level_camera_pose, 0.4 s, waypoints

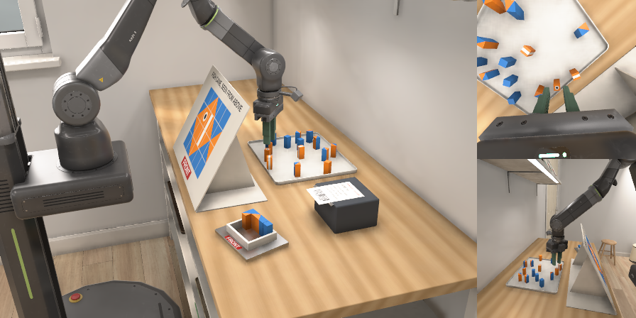R 72 569 1331, 0 100 0, -43 0 -90, 26. Base. Camera 650, -1 43 90, 100 3 0
R518642583500600500457500410026 B500500500

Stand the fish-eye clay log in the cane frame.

R518649583500600500457500410026
